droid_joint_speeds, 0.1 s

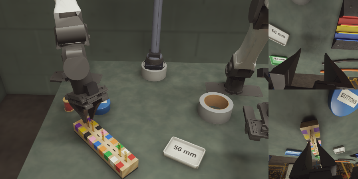R joints 23 3 113 44 80 -25, 356 -165 69, 24 28 -93, -76 65 0, 20. L joints 1 26 74 81 88 -2, 399 294 116, -1 -3 -100, 5 100 -3, 75. Camera 906 45 583, -80 -11 -59, -14 99 0

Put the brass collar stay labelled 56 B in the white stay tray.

[0.00, 0.00, 0.03, -0.05, 0.00, 0.00, 0.99, 0.00, 0.00, 0.00, 0.00, 0.00, 0.00, 0.00]
